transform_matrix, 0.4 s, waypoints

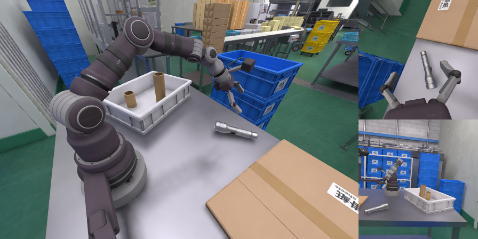R 430 -61 960, 52 -45 -73, -79 -58 -21, 92. Camera 47 -268 1197, 42 65 -64, 84 -54 0
matrix: 0.329 -0.787 0.522 0.430 -0.681 -0.581 -0.446 -0.061 0.654 -0.209 -0.727 0.960; gripper: 0.092

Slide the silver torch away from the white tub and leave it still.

matrix: 0.327 -0.788 0.521 0.429 -0.680 -0.580 -0.449 -0.060 0.656 -0.208 -0.726 0.967
